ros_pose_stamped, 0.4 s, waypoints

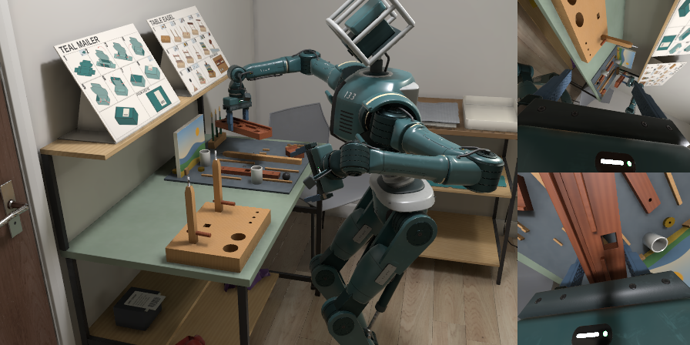R 442 -457 148, 1 5 -100, 79 61 4, 66. L 309 357 273, 44 -75 -49, 24 -43 87, 110. Base. Camera 509 1629 835, -6 -92 -39, -100 8 -3
right_pose: {position: {x: 0.4422, y: -0.4572, z: 0.1478}, orientation: {x: -0.441, y: -0.897, z: -0.025, w: 0.006}}
right_gripper: {position: 0.0656}
left_pose: {position: {x: 0.3092, y: 0.3566, z: 0.2728}, orientation: {x: 0.835, y: 0.223, z: 0.136, w: 0.484}}
left_gripper: {position: 0.1100}
base: {forward: 0.0000, left: 0.0000, turn_left: 0.000}

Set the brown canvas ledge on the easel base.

right_pose: {position: {x: 0.4647, y: -0.3700, z: 0.2348}, orientation: {x: -0.642, y: -0.765, z: -0.042, w: -0.014}}
right_gripper: {position: 0.0557}
left_pose: {position: {x: 0.3092, y: 0.3568, z: 0.2727}, orientation: {x: 0.835, y: 0.222, z: 0.137, w: 0.484}}
base: {forward: 0.0001, left: 0.0002, turn_left: 0.000}
